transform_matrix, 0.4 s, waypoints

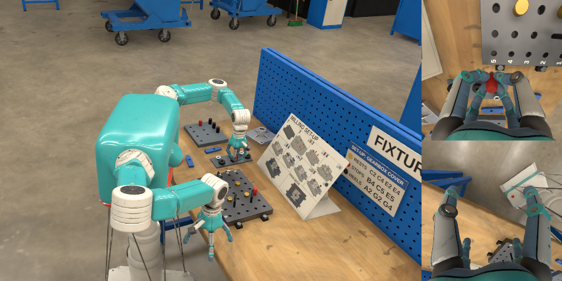R 289 -357 166, -1 0 -100, -17 98 0, 126, tips 0 -73 123, 72 0 123, 0 72 123, -72 0 123. L 386 228 95, 0 -1 -100, -26 -96 1, 14, tips 0 13 123, 14 0 120, 0 -14 123, -15 0 121. Base. Camera 287 -1224 1079, -1 85 -53, 100 5 6
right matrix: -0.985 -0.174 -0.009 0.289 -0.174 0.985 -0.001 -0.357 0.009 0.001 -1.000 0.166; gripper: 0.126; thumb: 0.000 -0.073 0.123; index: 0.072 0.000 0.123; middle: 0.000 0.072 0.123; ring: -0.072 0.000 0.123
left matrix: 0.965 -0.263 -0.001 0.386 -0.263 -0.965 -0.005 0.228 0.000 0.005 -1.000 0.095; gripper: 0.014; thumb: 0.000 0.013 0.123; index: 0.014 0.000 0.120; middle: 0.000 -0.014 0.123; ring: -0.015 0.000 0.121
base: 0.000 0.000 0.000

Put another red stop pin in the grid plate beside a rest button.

right matrix: -0.985 -0.174 -0.009 0.289 -0.174 0.985 0.000 -0.357 0.009 0.001 -1.000 0.166
left matrix: 0.957 -0.290 0.002 0.428 -0.290 -0.957 -0.003 0.135 0.003 0.003 -1.000 0.082; gripper: 0.000; thumb: 0.000 0.002 0.117; index: 0.005 0.000 0.116; middle: 0.000 0.001 0.114; ring: -0.004 0.000 0.115
